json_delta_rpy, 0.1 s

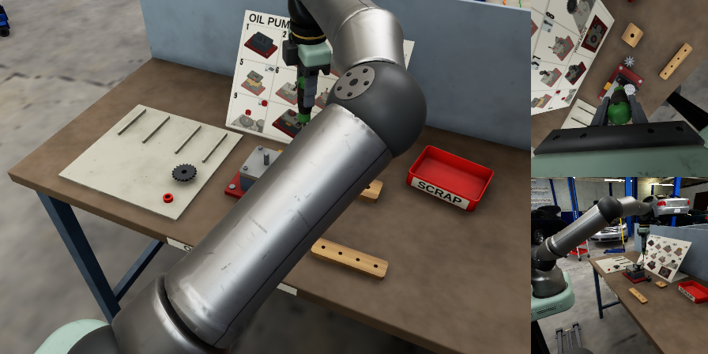R 638 26 252, 0 0 -100, -78 -63 0, 33. Camera -47 -217 741, 64 31 -70, 43 -90 -1

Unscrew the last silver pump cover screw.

{"arm": {"position": {"x": 0.1, "y": -0.4, "z": -0.7}, "rotation": {"roll": 0.0, "pitch": 0.0, "yaw": -12.2}, "grip": 0.00}}
